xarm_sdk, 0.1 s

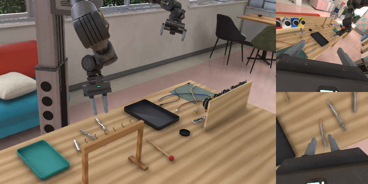R 254 -429 65, 24 -32 -92, -80 -60 0, 40. L 538 83 294, -10 -94 -33, -98 4 18, 110. Camera 481 -1508 678, -6 90 -42, 99 10 7
right.set_servo_cartesian([254.2, -429.0, 65.3, 180.0, -23.8, -53.2])
right.set_gripper_position(307)
left.set_servo_cartesian([538.4, 82.5, 294.5, 151.6, -67.6, -65.6])
left.set_gripper_position(850)

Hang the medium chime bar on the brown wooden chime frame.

right.set_servo_cartesian([255.6, -433.0, 52.1, 179.9, -23.8, -53.2])
right.set_gripper_position(214)
left.set_servo_cartesian([538.4, 82.4, 294.5, 151.6, -67.6, -65.6])
